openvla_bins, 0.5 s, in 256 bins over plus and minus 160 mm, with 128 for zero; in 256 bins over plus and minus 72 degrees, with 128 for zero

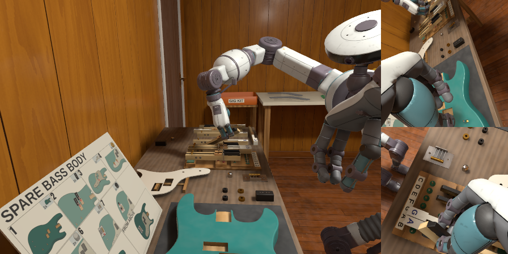R 174 20 1212, 37 58 72, -7 80 -60, 6, tips 20 45 153, 34 71 154, 9 72 154. L 264 88 476, -25 97 8, 21 13 -97, 20, tips 21 -38 153, 34 -78 154, 9 -78 155. Base. Camera 490, -4 -96 -28

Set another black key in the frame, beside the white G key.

130 117 124 129 122 163 0 128 128 128 128 128 128 128 128 128 128 128 128 128 128 128 43 128 128 128 128 128 128 128 128 128 128 128 128
